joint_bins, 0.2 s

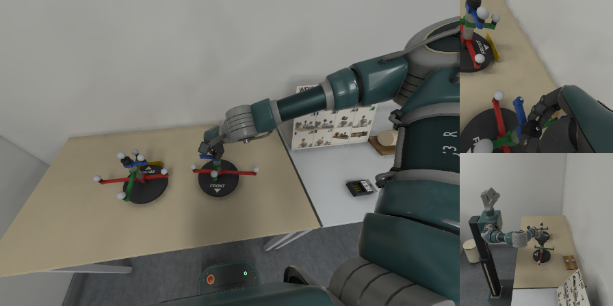R joints 115 36 -126 123 -122 42 -110, 481 -12 184, -1 0 -100, 83 55 -1, 19, tips 23 28 124, 24 63 125, 5 62 125, -9 40 60, -21 39 54. Torso joints 797. Base. Head -8 52. Camera 129 -14 631, 61 -8 -79, -14 -99 0

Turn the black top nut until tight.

125 133 130 124 142 117 92 9 126 128 128 128 128 128 128 129 128 127 129 127 128 129 127 128 128 128 128 128 128
